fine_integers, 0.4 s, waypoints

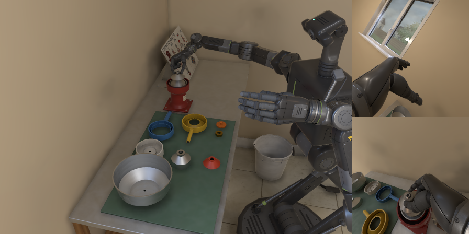R 497 -581 221, 16 75 -64, 97 -22 -1, 15, tips 15 26 125, 15 68 126, 7 44 67, -10 42 60, -22 40 55. L 415 308 601, 66 -75 -10, -72 -59 -36, 96, tips 15 12 123, 21 -106 124, 4 -106 125, -13 -107 122, -28 -104 102. Base. Camera 718 999 1064, -10 -80 -59, -99 15 -3
49697,-58139,22125,-19195,-15189,-8805,1545,1498,2555,12467,1492,6816,12585,669,4385,6741,-988,4196,6018,-2156,4018,5493,41456,30777,60150,17370,-12197,18647,9600,1501,1197,12309,2111,-10564,12424,398,-10618,12530,-1256,-10691,12154,-2815,-10436,10223,0,0,0

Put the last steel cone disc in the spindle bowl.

49733,-58190,19316,-19187,-15184,-8810,69,1615,3081,12425,1557,6197,12468,663,4380,6685,-994,4196,6007,-2125,4018,5513,41461,30821,60129,17413,-12180,18612,9600,1500,1194,12310,2112,-10562,12425,398,-10616,12531,-1257,-10691,12154,-2815,-10435,10224,-35,20,4
